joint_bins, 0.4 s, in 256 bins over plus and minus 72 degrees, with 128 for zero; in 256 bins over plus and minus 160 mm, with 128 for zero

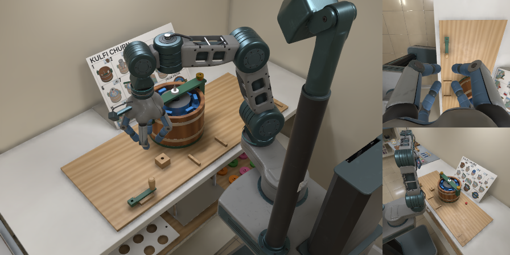R joints 13 -84 9 83 -2 88 111, 340 309 272, 0 0 -100, 78 -63 0, 41, tips 0 -30 157, 31 0 157, 0 30 157, -31 0 157. Torso joints 582. Base. Camera -372 686 1039, 59 -44 -68, -60 -80 0

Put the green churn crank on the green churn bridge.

130 126 129 133 130 122 126 66 128 128 128 128 128 128 128 128 128 128 128 128 128 128 128 128
